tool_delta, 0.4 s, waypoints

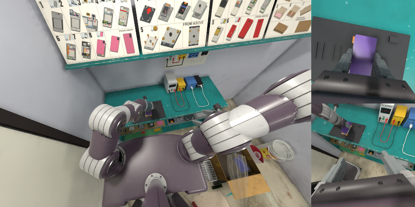R 277 602 268, -43 73 53, 76 -3 65, 94. L -74 873 477, -9 90 42, 98 1 21, 55. Base. Camera 928, 0 85 52, 100 0 0

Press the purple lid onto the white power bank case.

R500500500 L493493509500500500490 B500500500
